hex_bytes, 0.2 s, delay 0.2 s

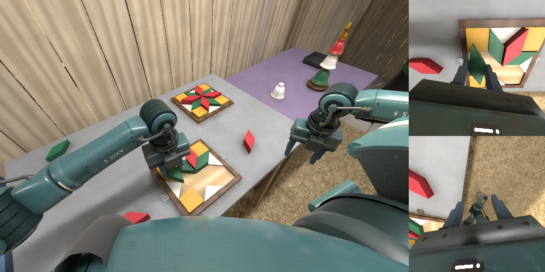R 293 447 322, 0 100 0, 91 0 -40, 63. L -96 461 278, 0 100 0, 90 0 44, 37. Base. Head -26 48. Camera 542, 0 74 67, 100 0 0

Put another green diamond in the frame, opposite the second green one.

8008008008008008006D36EA99D83E7F07F372AFFF800800800800800
